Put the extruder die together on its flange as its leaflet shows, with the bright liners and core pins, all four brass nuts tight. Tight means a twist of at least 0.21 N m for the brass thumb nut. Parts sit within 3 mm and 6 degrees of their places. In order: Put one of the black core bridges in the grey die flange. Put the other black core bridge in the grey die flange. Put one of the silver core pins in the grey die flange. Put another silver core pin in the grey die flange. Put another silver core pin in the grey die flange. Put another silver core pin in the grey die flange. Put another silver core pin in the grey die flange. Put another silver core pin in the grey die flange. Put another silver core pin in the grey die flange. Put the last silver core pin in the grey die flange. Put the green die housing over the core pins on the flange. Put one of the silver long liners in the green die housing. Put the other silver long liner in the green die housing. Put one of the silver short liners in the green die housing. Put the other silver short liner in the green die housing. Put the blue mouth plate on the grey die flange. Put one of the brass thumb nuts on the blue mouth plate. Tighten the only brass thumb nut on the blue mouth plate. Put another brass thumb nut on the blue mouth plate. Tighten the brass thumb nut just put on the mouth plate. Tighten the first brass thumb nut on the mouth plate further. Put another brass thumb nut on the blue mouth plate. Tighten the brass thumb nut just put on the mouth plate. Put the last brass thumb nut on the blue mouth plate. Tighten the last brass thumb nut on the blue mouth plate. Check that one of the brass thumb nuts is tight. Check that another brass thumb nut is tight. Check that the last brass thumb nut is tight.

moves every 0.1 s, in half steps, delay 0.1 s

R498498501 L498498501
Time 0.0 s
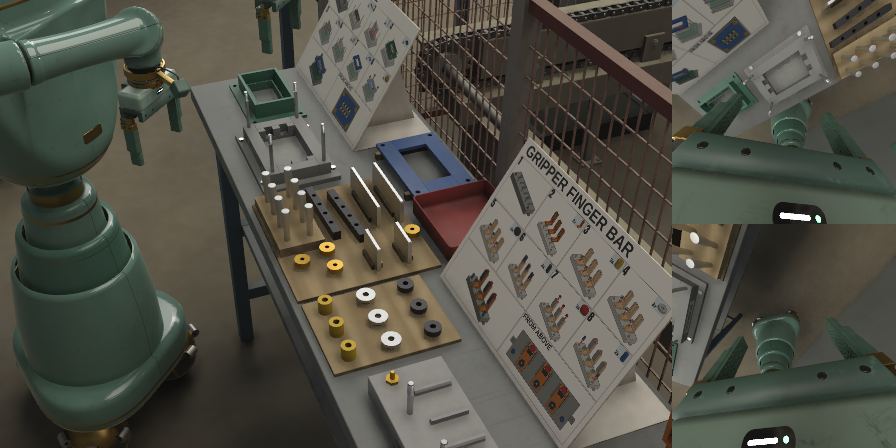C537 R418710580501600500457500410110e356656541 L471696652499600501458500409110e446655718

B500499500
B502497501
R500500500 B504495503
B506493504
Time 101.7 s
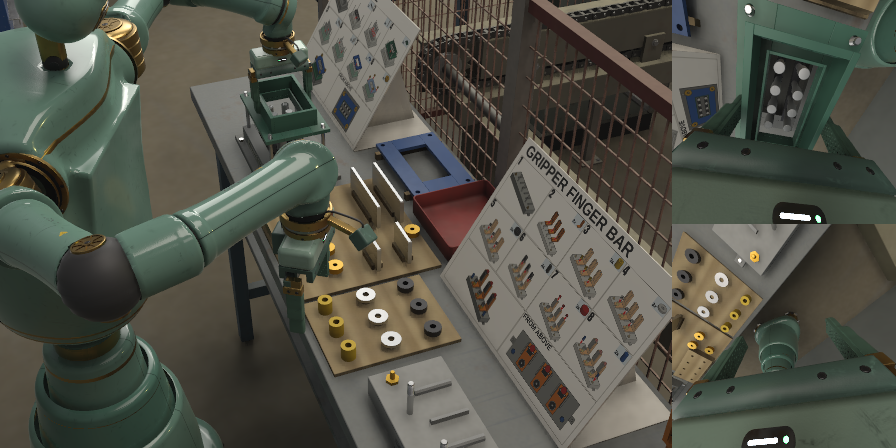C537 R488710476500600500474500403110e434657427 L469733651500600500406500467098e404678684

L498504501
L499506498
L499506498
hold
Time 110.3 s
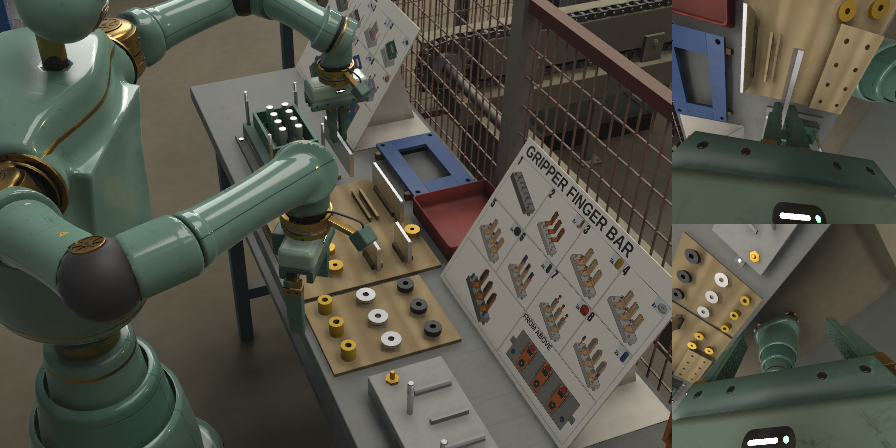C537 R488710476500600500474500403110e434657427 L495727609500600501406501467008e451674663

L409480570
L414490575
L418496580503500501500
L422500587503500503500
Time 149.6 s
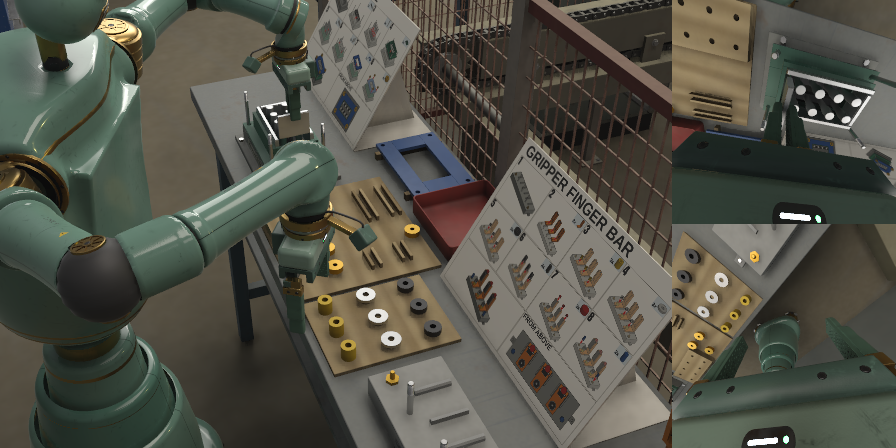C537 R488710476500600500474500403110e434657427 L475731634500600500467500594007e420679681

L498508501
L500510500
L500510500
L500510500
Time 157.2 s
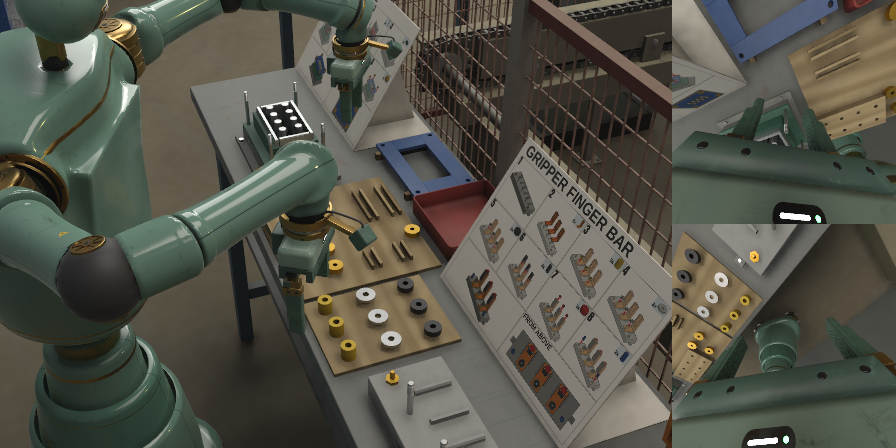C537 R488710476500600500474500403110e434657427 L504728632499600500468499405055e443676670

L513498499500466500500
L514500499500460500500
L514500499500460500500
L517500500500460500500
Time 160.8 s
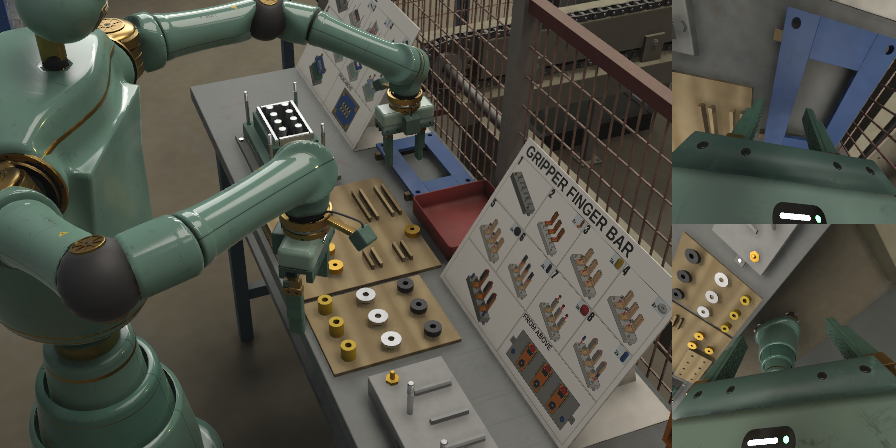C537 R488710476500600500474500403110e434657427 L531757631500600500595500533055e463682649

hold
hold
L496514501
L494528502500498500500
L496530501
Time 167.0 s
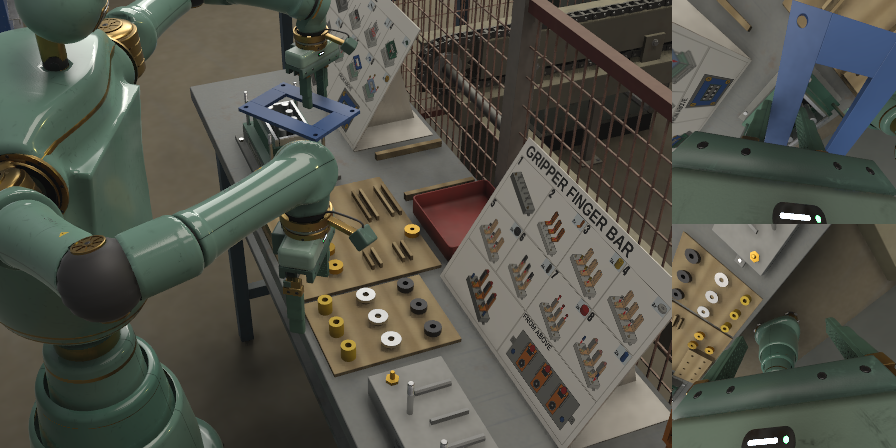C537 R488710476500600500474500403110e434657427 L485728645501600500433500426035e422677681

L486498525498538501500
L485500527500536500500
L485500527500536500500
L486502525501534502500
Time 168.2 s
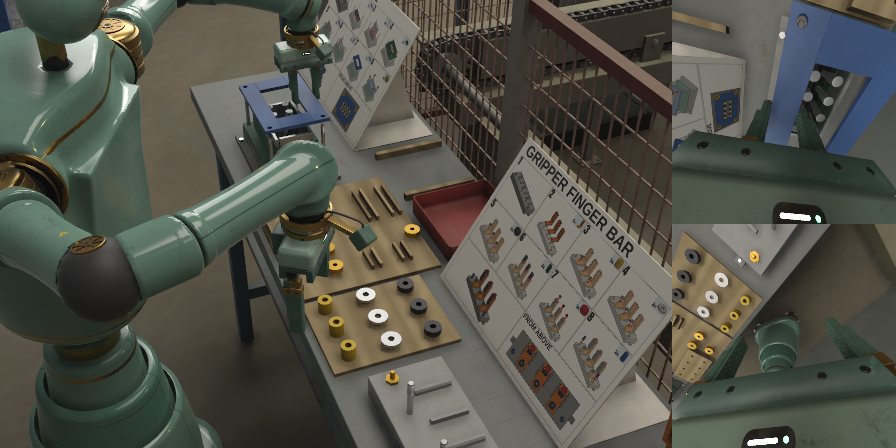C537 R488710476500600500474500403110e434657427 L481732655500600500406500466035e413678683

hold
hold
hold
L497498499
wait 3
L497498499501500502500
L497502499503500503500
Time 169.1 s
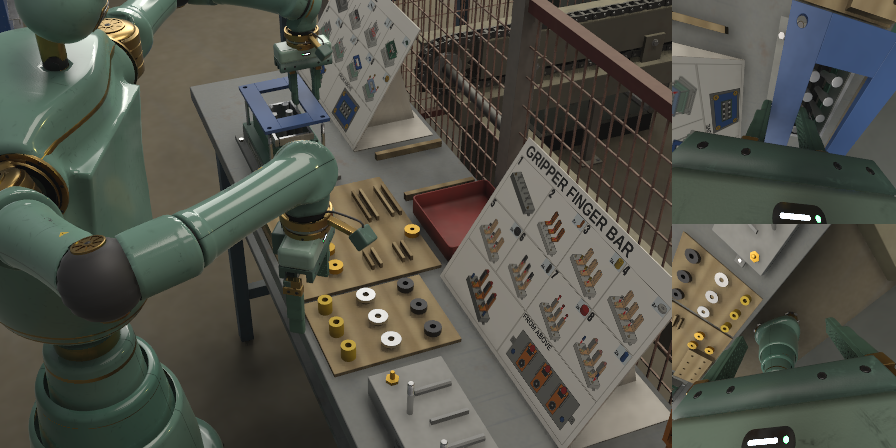C537 R488710476500600500474500403110e434657427 L480732655500600500406500466035e413678683

L497506499
L497508499501502504500
L497508499
L498508501
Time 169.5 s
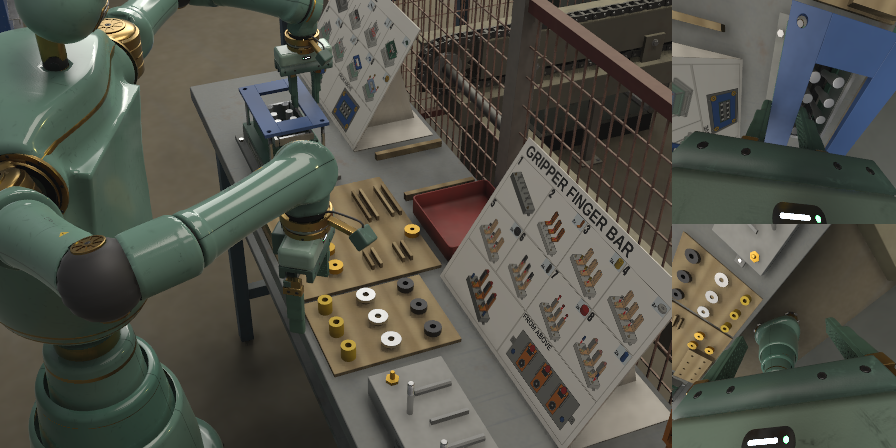C537 R488710476500600500474500403110e434657427 L480734654498600502406499467035e414678683

L498510501
L497508499
L497508499
L497508499
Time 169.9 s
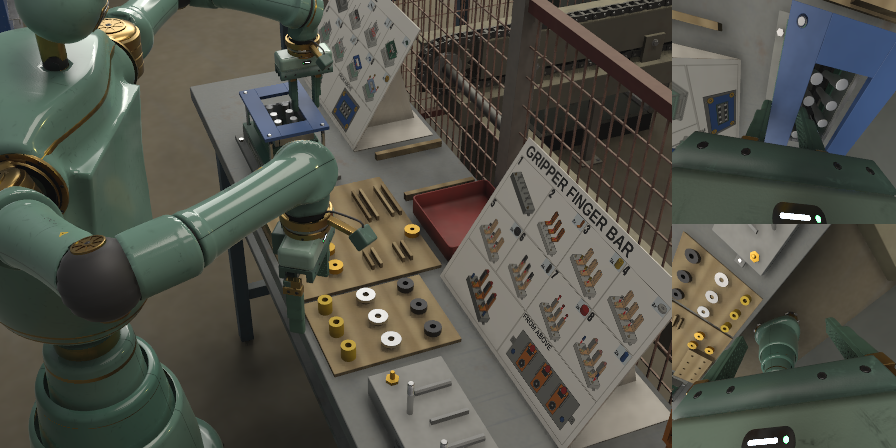C537 R488710476500600500474500403110e434657427 L480737655498600502406499467035e414678683

L498508501
L498508501
L499508498
L499508498
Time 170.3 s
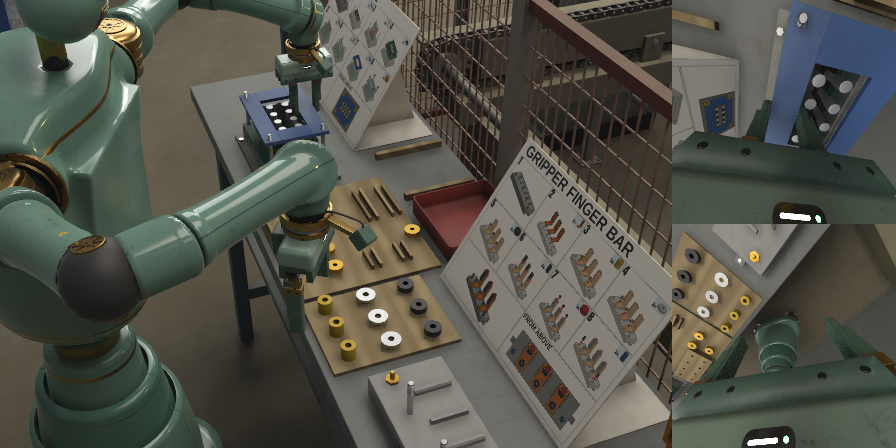C537 R488710476500600500474500403110e434657427 L480739655498600502406499467035e414679683

L497508499
L497510499
L497508499
hold
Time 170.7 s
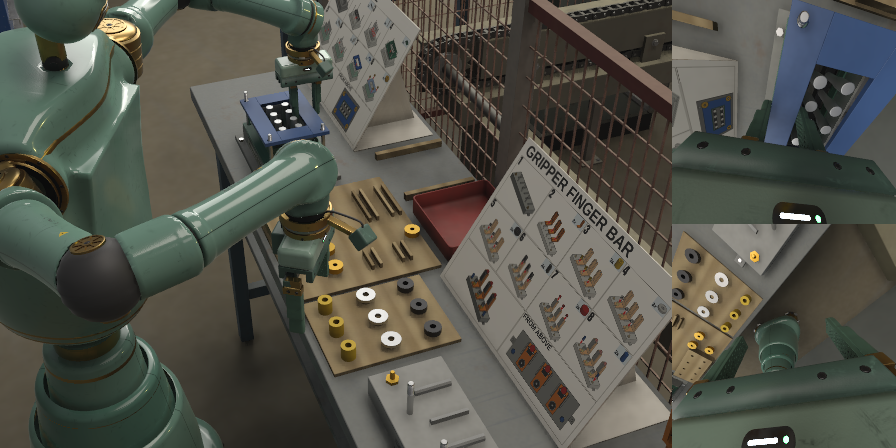C537 R488710476500600500474500403110e434657427 L480741655499600501406499467035e414679683

hold
L500498500501500502500
hold
hold
hold
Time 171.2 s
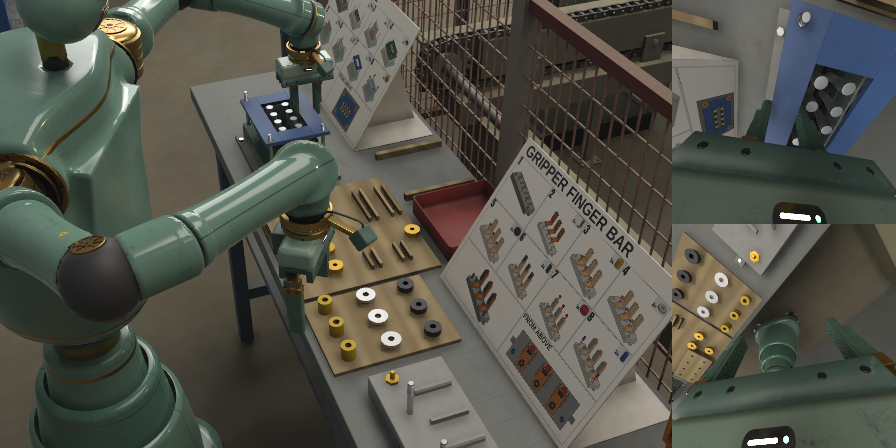C537 R488710476500600500474500403110e434657427 L480741655498600502406499467035e415679683

hold
hold
L497494499
L497492499497500499500
L497490499
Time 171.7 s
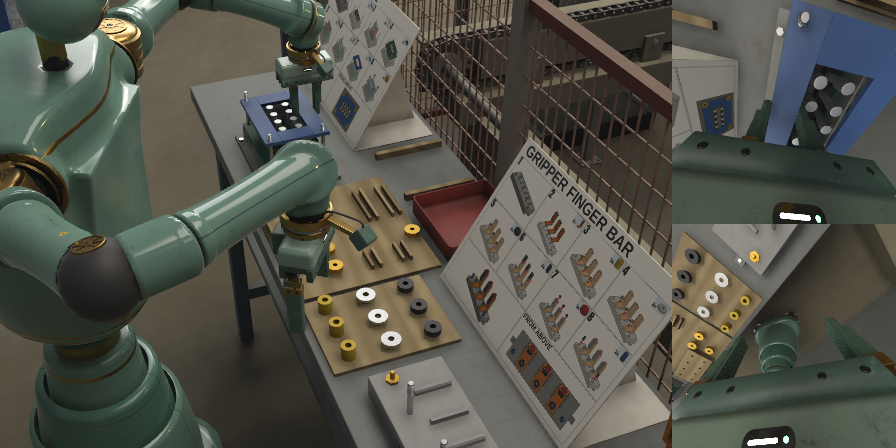C537 R488710476500600500474500403110e434657427 L480741655498600501406499467035e415679683

L498492501
L501498502
L500504500
L499508498
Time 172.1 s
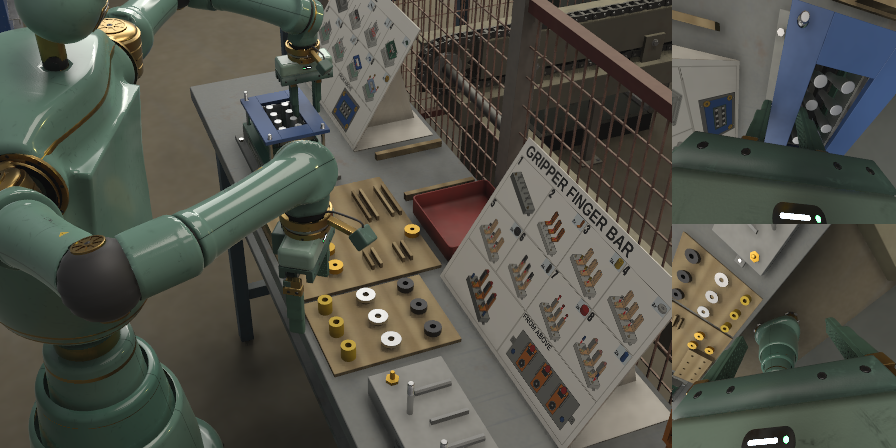C537 R488710476500600500474500403110e434657427 L480740655499600501406499467035e414679683

L497506499
L498504501
hold
hold
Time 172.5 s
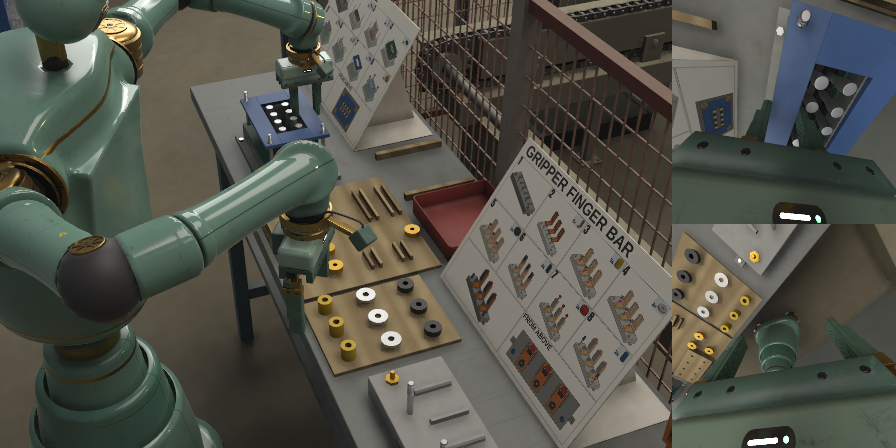C537 R488710476500600500474500403110e434657427 L480741655498600501406499467035e415679683

L500500500
L500496500500500500500
hold
hold
hold
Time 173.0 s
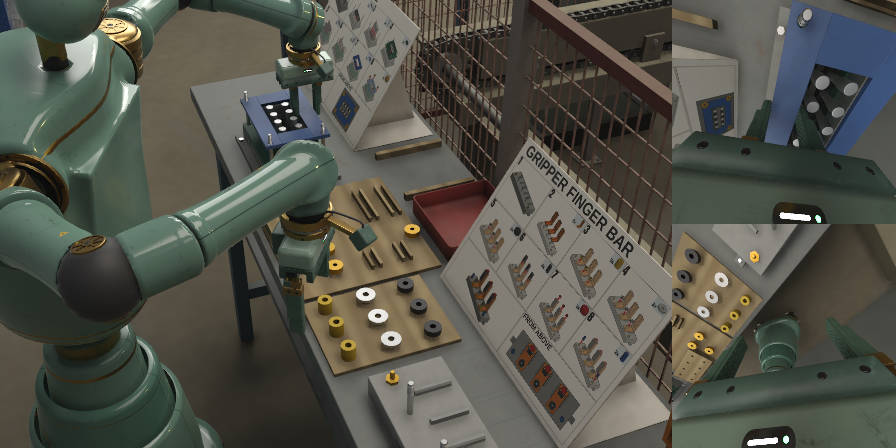C537 R488710476500600500474500403110e434657427 L480741655498600502406499467035e415679683

L497500499500500500514
L497500499500500500503
hold
L500486500
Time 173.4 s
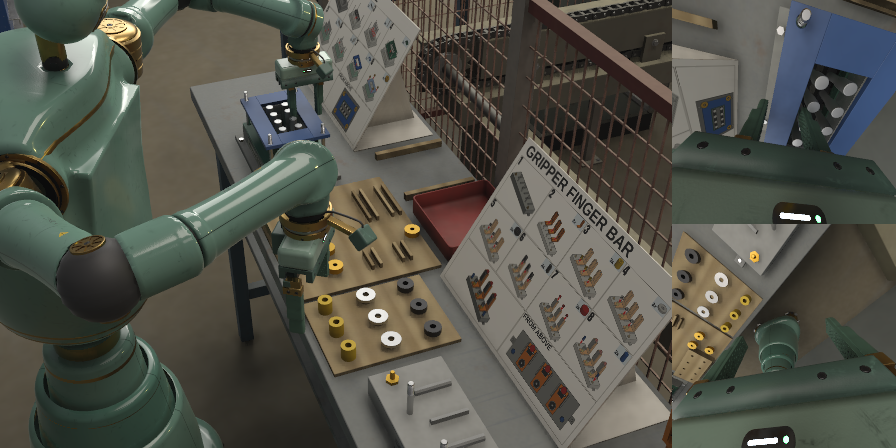C537 R488710476500600500474500403110e434657427 L480741655499600502406499467037e414679683

L500468500497500499500
L502456473499494498500
L504456434500488500504
L509466404500484500500
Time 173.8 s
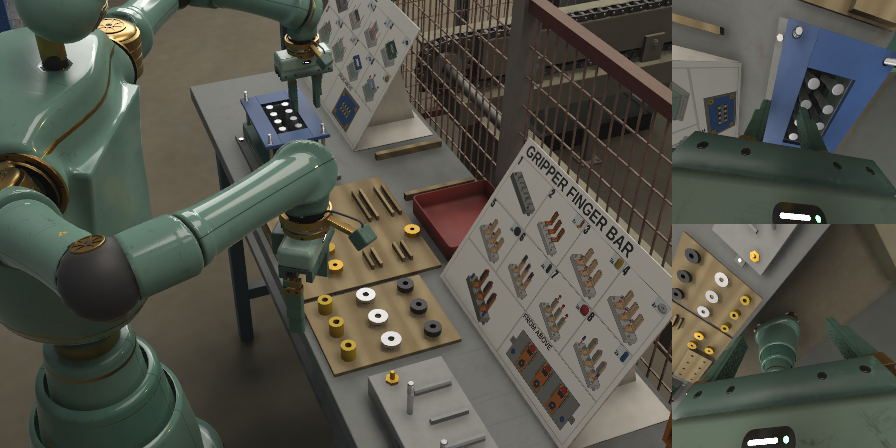C537 R488710476500600500474500403110e434657427 L481735651500600501407500464041e415678683

L512478390498482501500
L510488384498480501500
L510492384498480501500
L512494383498480501500e587490453
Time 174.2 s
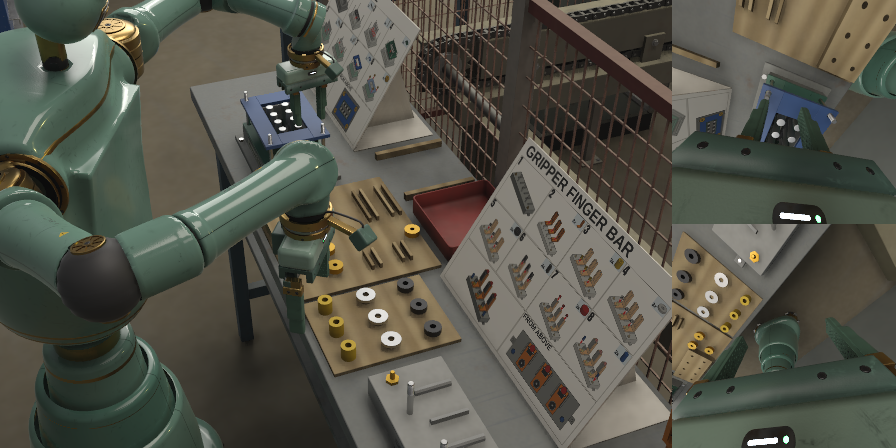C537 R488710476500600500474500403110e434657427 L483731628500600501412500452042e428678678

L512498383498480501500
L513500385499480498500
L513504385497480499500
L511510386497480499500
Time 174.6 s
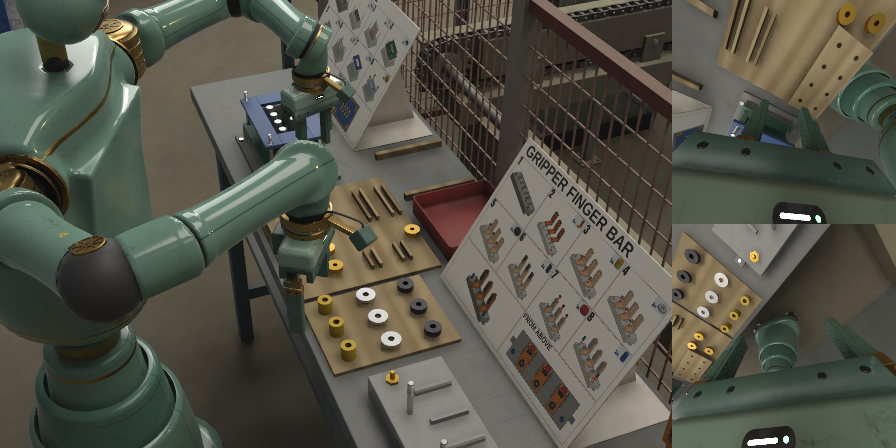C537 R488710476500600500474500403110e434657427 L487730603500600501420501440042e447676667

L512518388497480499500
L512532390497482499500
L513546396497482499500
L512566411497484499500
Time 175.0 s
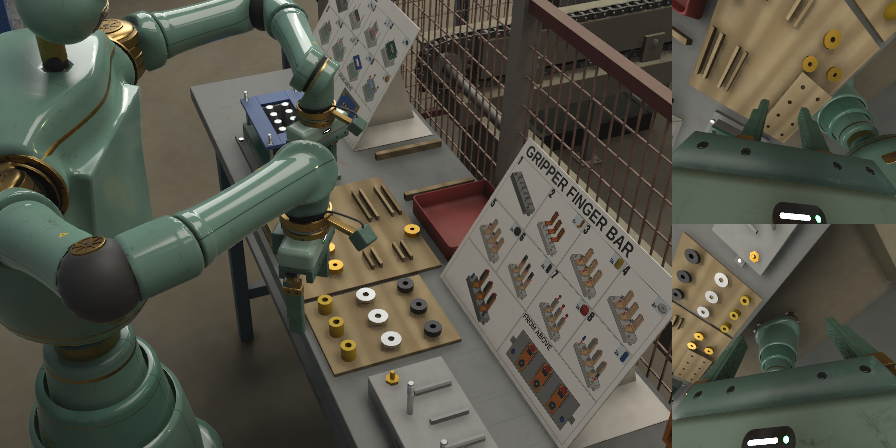C537 R488710476500600500474500403110e434657427 L489736580500600500430500429042e462676650

L510584432499488498500
L505584459
L503570481497498499500
L501544497
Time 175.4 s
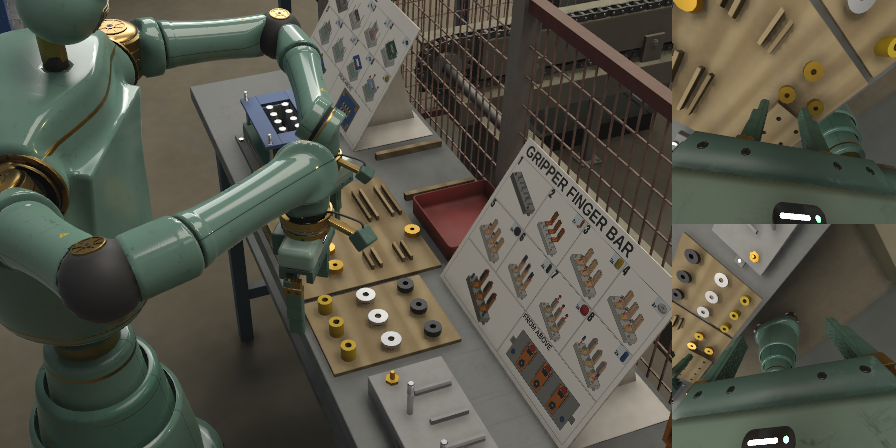C537 R488710476500600500474500403110e434657427 L491752567500600501435501424042e470685636

L501520502
L501506502
hold
hold
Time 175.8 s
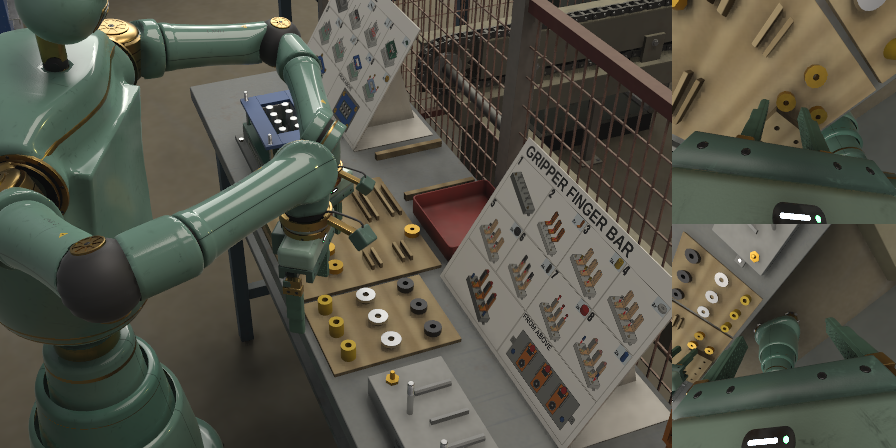C537 R488710476500600500474500403110e434657427 L491756567500600500435500424042e469689635

hold
L498500501
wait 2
L501516497
L500530494
L500532494
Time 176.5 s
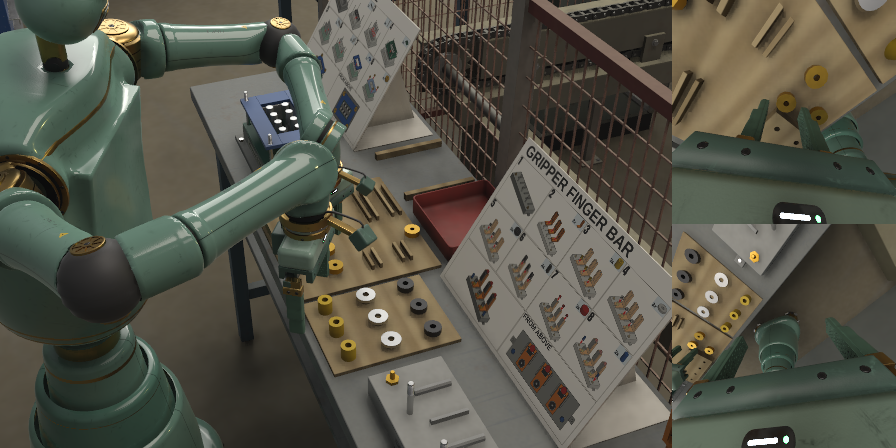C537 R488710476500600500474500403110e434657427 L491757567501600499435500424042e469690635

L499524498500500500460
L500514500500500500460
L500504500500500500463
L500500500
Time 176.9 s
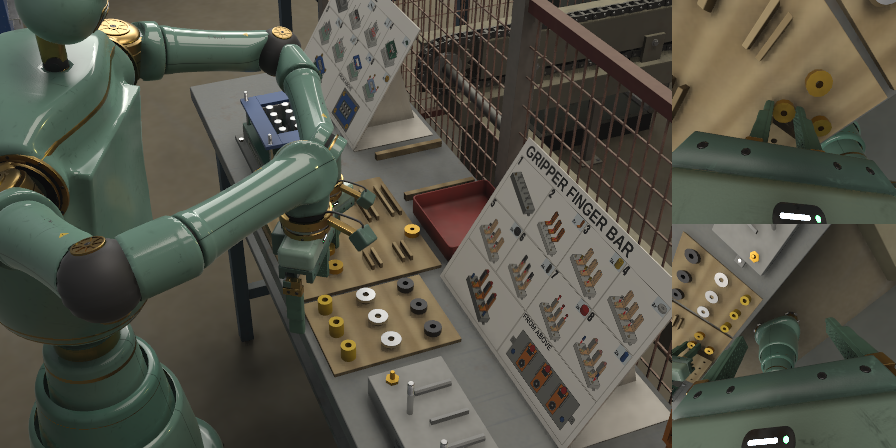C537 R488710476500600500474500403110e434657427 L491763566500600500435500424029e469693634

L500498500
L498482501
L498460501500498500500
L496432506500496500500
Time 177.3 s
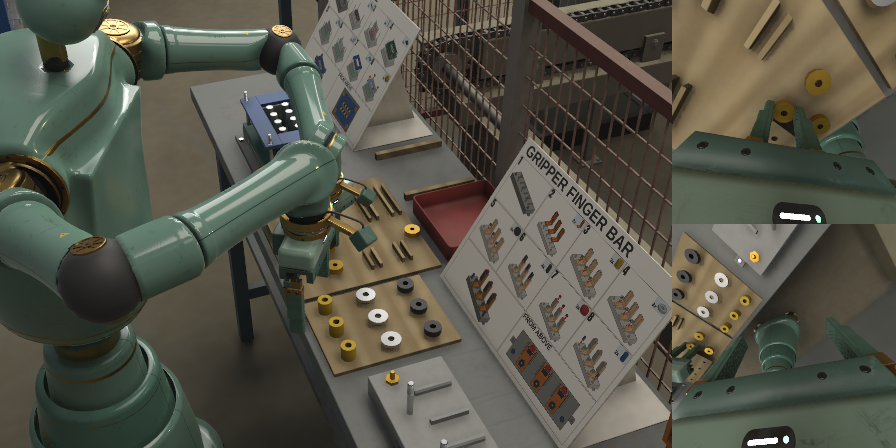C537 R488710476500600500474500403110e434657427 L491761566500600500435500424028e469692634

L493408514500492500500
L486400525500482500500
L479402539501472502500
L471412557501460502500
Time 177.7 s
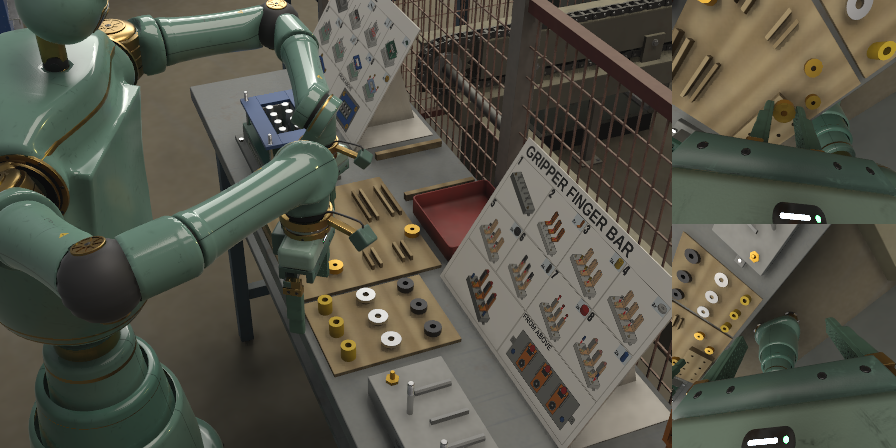C537 R488710476500600500474500403110e434657427 L490742569501600499443500418028e469681638

L463428570501452502500
L458446583501442502500
L452464592501434502500
L451480599501428502500
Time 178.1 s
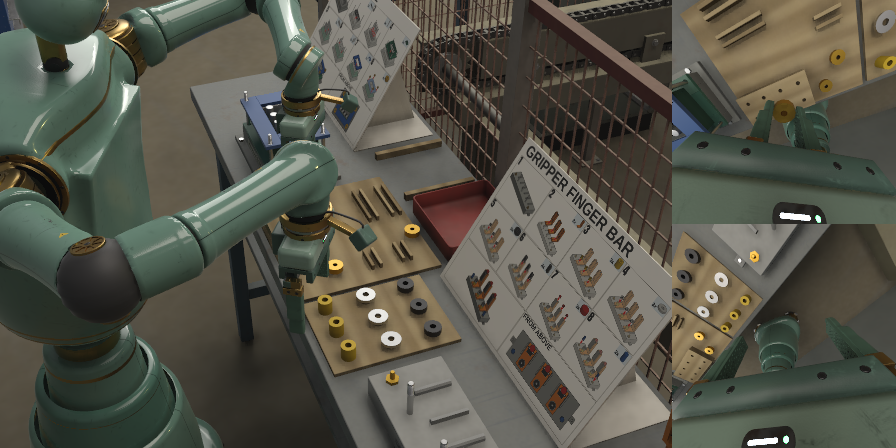C537 R488710476500600500474500403110e434657427 L482728585501600499477500403028e461669652

L451492599499430503500
L451498599499430503500
L451502599501428502500
L451504599501428502500
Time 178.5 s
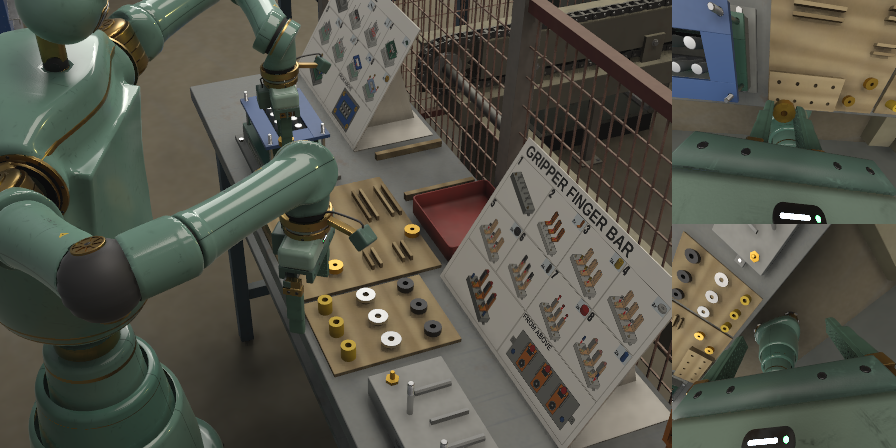C537 R488710476500600500474500403110e434657427 L472726606501600499528499404028e442667670

L452508592501434502500
L464516568501450502500
L479522540501470502500
L490518519501486502500
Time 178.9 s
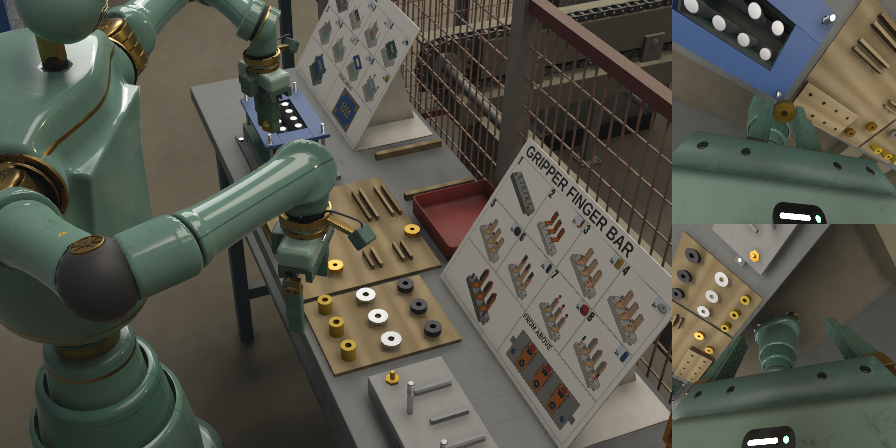C537 R488710476500600500474500403110e434657427 L463729622501600499565499424028e421674681

L496508506
L498502501
hold
L500500500
hold
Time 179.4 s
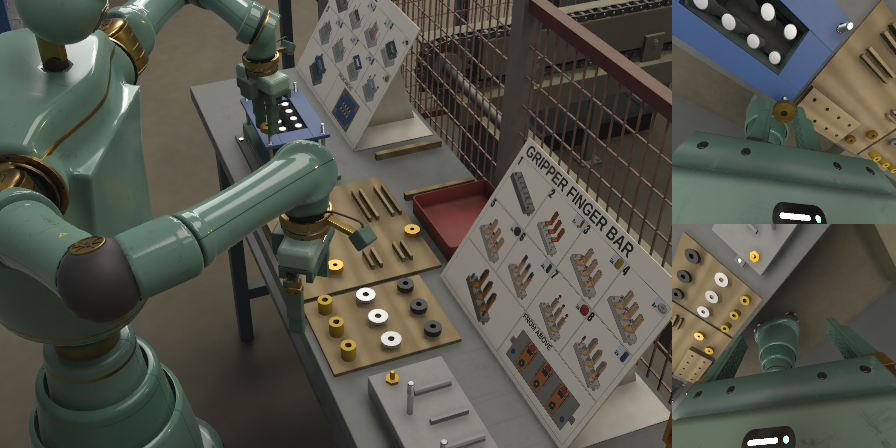C537 R488710476500600500474500403110e434657427 L463731624500600500567499426028e418675682

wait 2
L502500499
L504502499
L502506499
L500508500
L498510501
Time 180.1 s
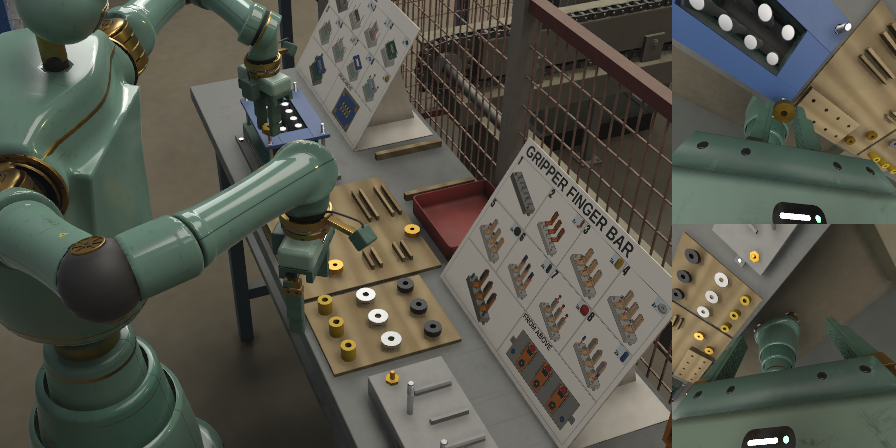C537 R488710476500600500474500403110e434657427 L463732623500600500567499426028e419675682

L500512500
L499512498
L499510498
L498510501
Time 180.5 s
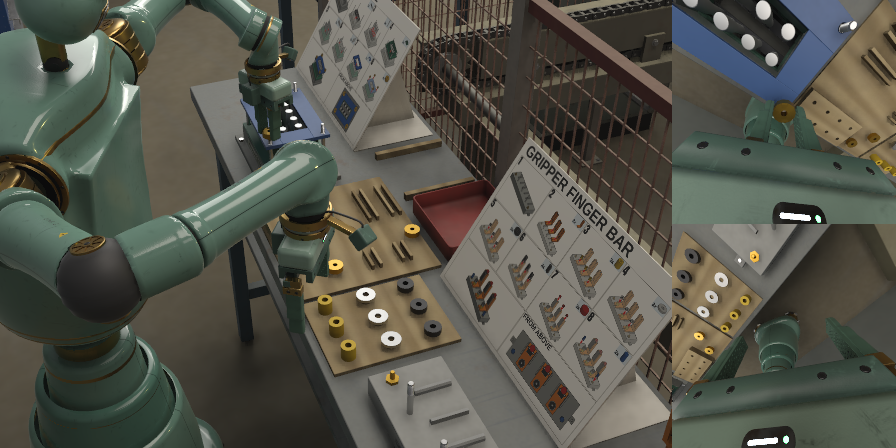C537 R488710476500600500474500403110e434657427 L463734623500600500567500426028e419676681

L498510501
L500508500
hold
hold
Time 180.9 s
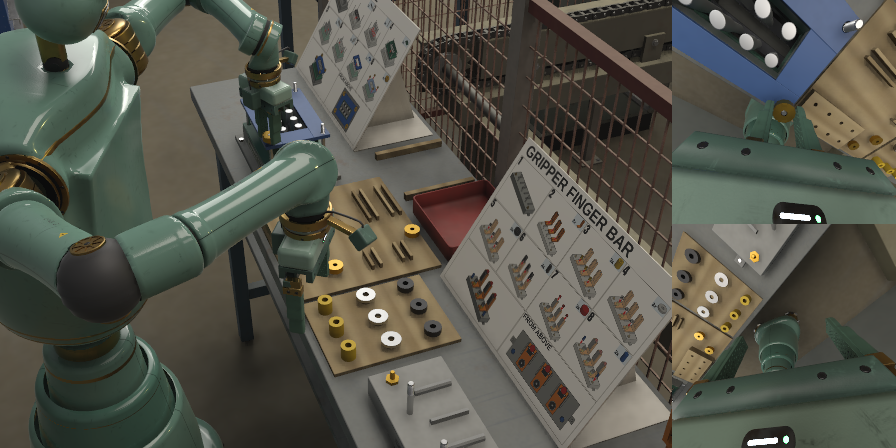C537 R488710476500600500474500403110e434657427 L463736623500600500567500426028e419676681

hold
L500500500
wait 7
L500500500500548500500
L499502498502598499500
L499502498501618497500
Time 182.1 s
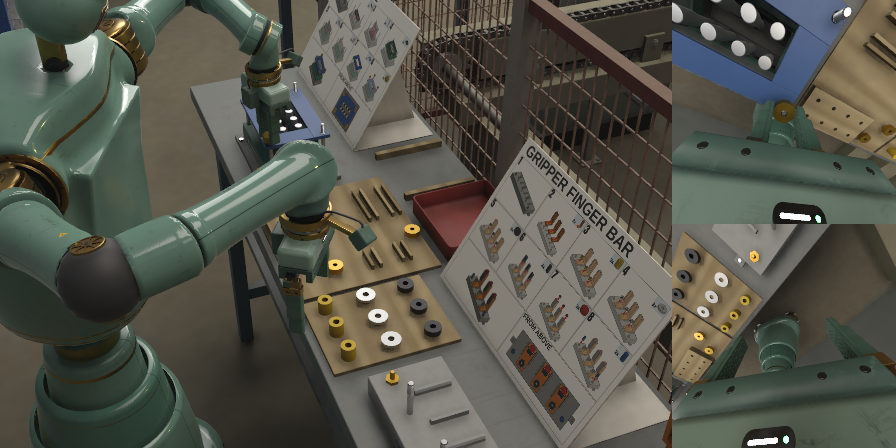C537 R488710476500600500474500403110e434657427 L463736624500600500548500413028e419676681

L499502498502622499500
L499502498502620499500
L499502498502620499500
L499502498502620499500
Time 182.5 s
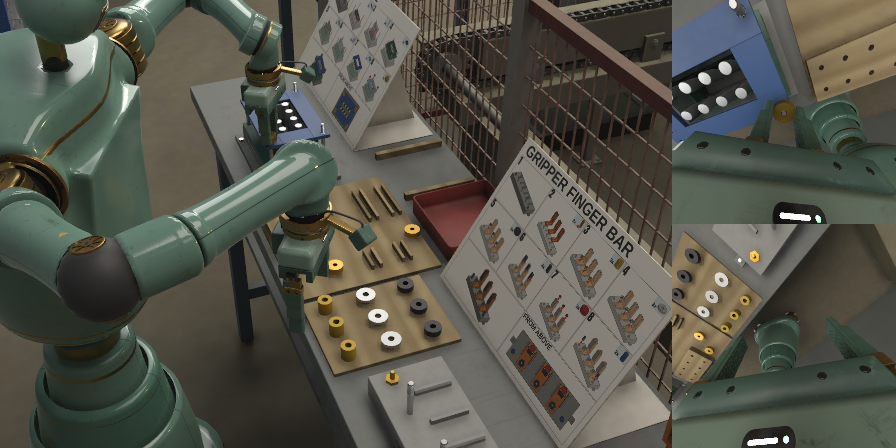C537 R488710476500600500474500403110e434657427 L463736624500600500464500407028e419677681

L499502498502622499500
L499502498502622499500
L499502498501622497500
L499502498501620497500
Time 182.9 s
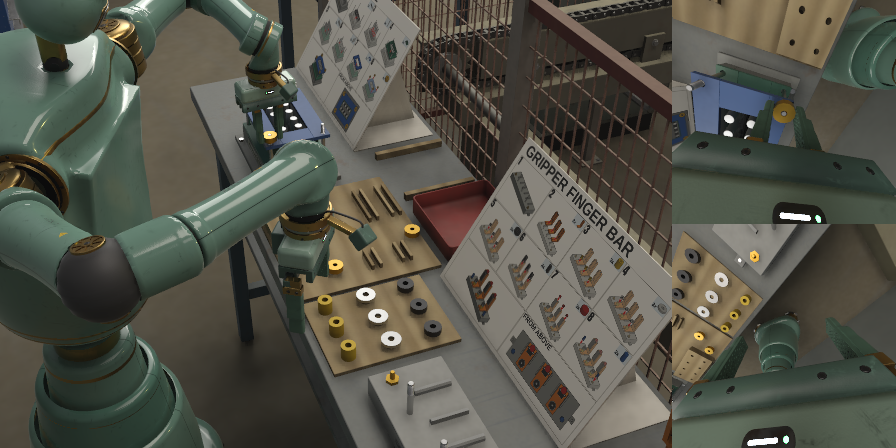C537 R488710476500600500474500403110e434657427 L463736624500600500404500470028e420678681

L499502498502620499500e501498502
L499502498502622499500
L499502498500622500500
L499502498500622500500
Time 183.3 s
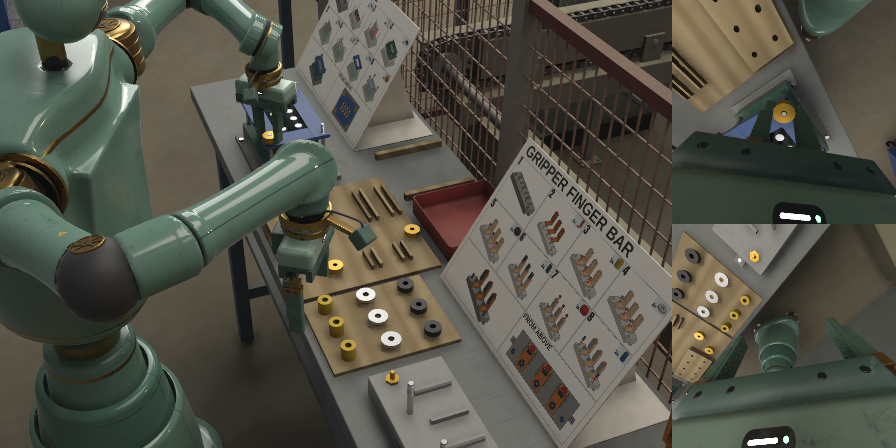C537 R488710476500600500474500403110e434657427 L463736624500600500416500555028e420677681

L499502498501622497500
L499502498501620497500
L497502499502620499500
L497502499502622499500e503496501
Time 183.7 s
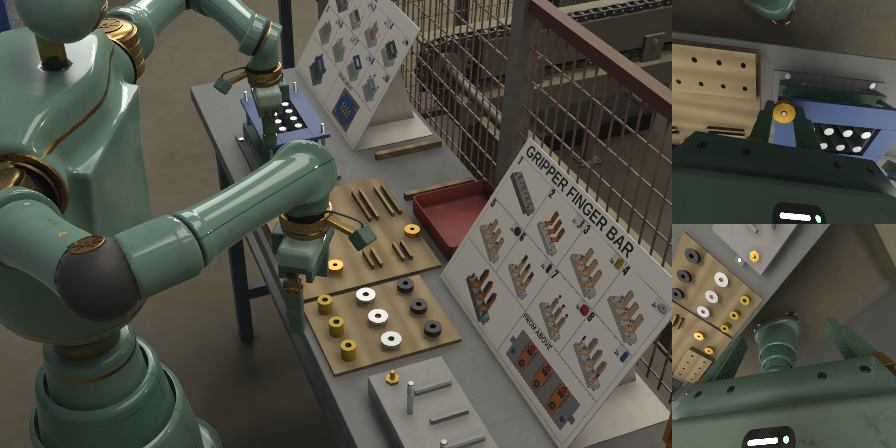C537 R488710476500600500474500403110e434657427 L463737624501600500490500599028e419678681

L497502499502620499500
L497502499500622500500
L497502499500604500515
L497502499500524500509
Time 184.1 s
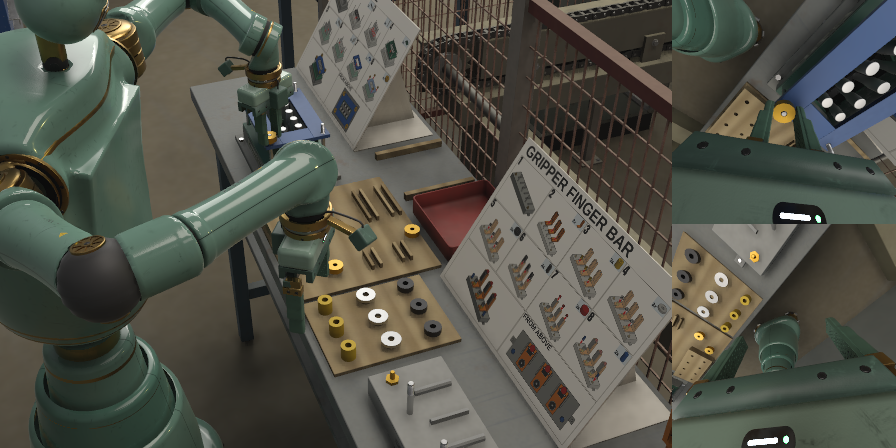C537 R488710476500600500474500403110e434657427 L463737623500600500570500572028e419678681

L500502500500434500500
L500500500498390501500
L500498500498380501500
L498498501499380503500
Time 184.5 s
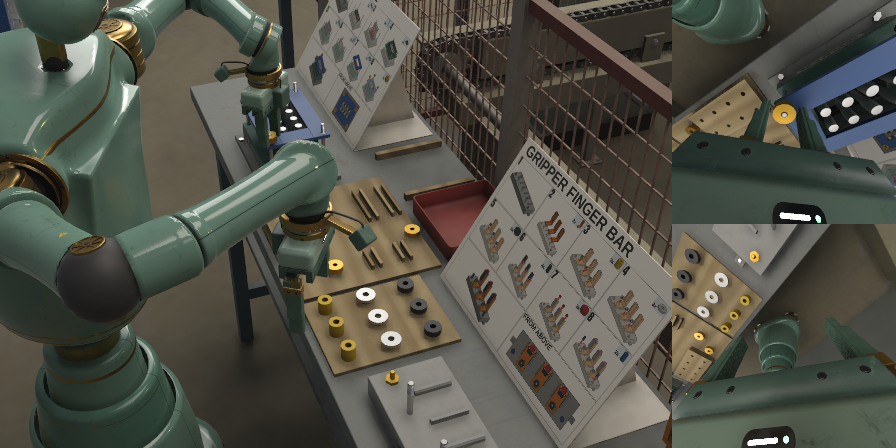C537 R488710476500600500474500403110e434657427 L463737623501600500532500595037e419678682

L497498499499380503500
L499500498500378500500
L500500500500382500500e504494500
L500500500498382501500
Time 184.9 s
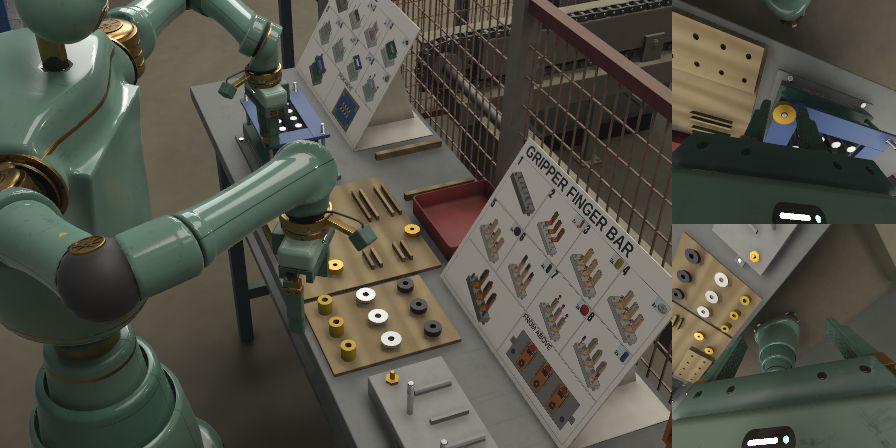C537 R488710476500600500474500403110e434657427 L463737623501600500447500585037e420678681

L500498500498380501500
L498500501499380503500
L498498501499380503500
L498498501498380501500
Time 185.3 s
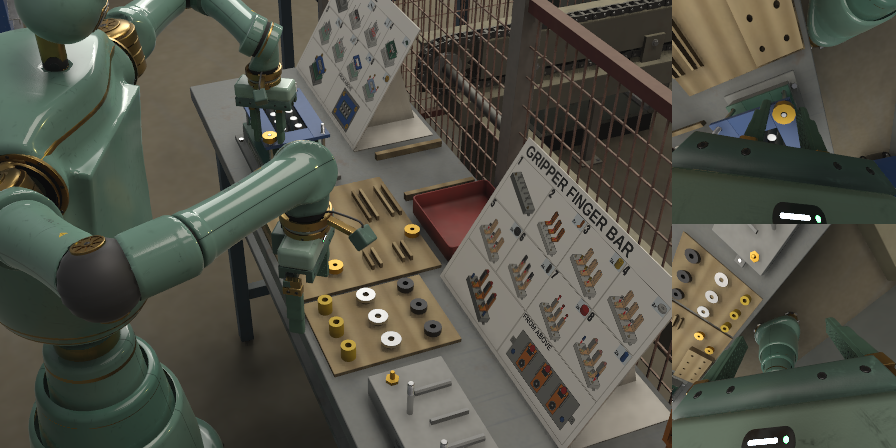C537 R488710476500600500474500403110e434657427 L463737623500600500401500513037e420678681

L500500500500380500500
L499500498498380501500
L499498498498382501500e503494501
L498498501498380501500
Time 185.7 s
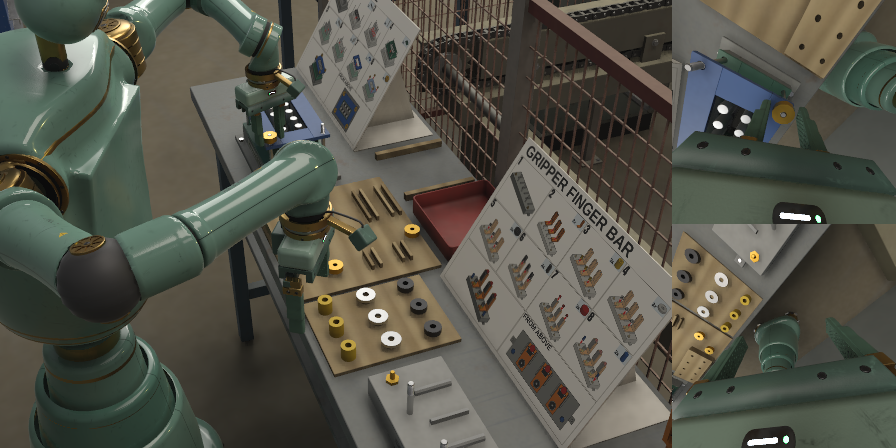C537 R488710476500600500474500403110e434657427 L463737623500600500427500432037e420678681

L500498500498380501500
L498500501499380503500
L500500500499380503500
L500500500498380501500
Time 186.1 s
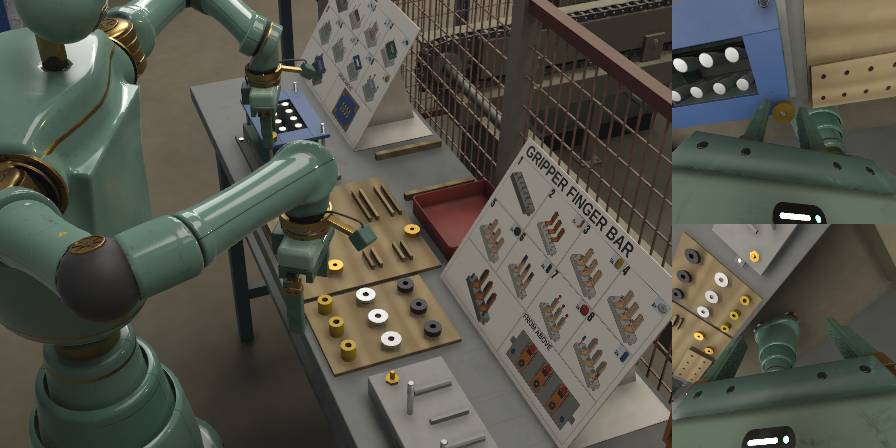C537 R488710476500600500474500403110e434657427 L463737623500600500506500400037e420677681

L499498498498388501500
L497498499500430500500
L498500501500474500500
hold
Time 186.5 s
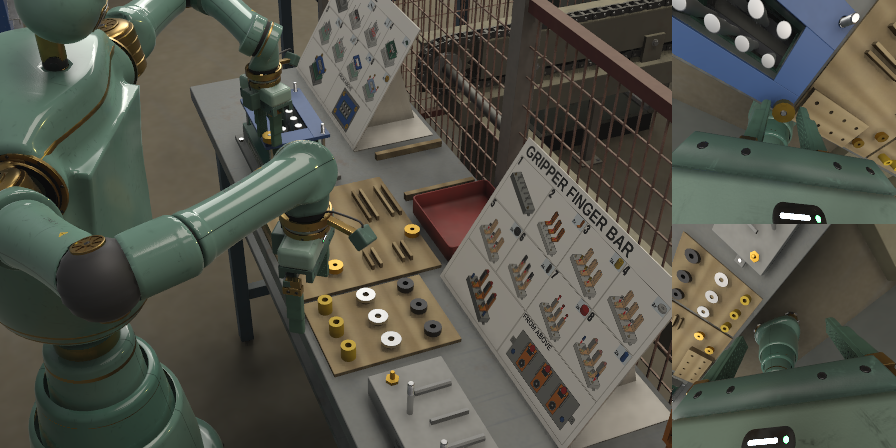C537 R488710476500600500474500403110e434657427 L463737623500600500565500424037e420677681

hold
hold
hold
L500498500500548500483
L500498500502598499500
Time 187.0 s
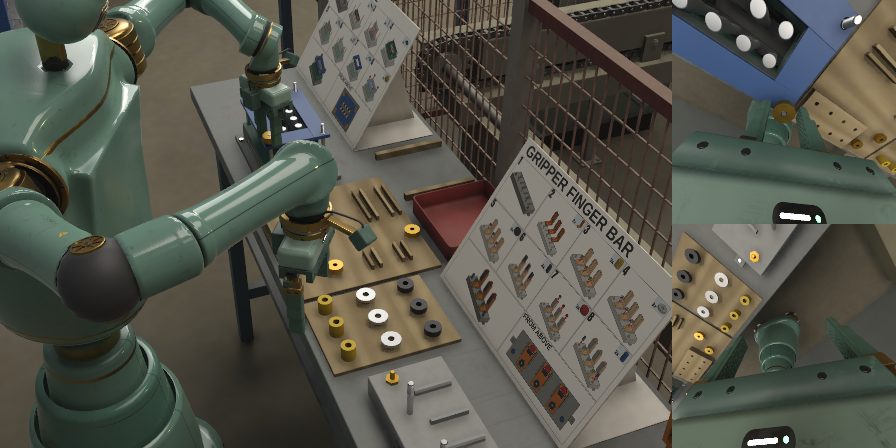C537 R488710476500600500474500403110e434657427 L463737623500600500562500422035e420677681

L499500498501620497500
L499500498501620497500
L499500498502620499500
L499498498502620499500
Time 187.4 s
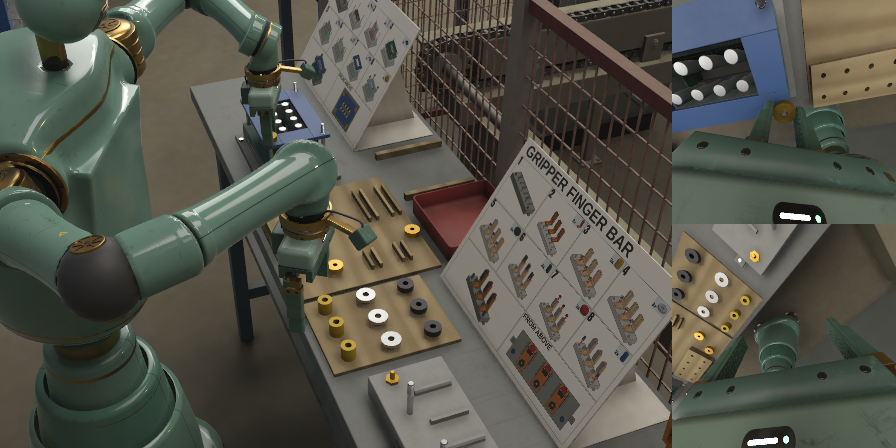C537 R488710476500600500474500403110e434657427 L463737624501600500482500402029e419678682

L499498498502620499500
L499498498502620499500
L499498498501622497500
L499498498501622497500
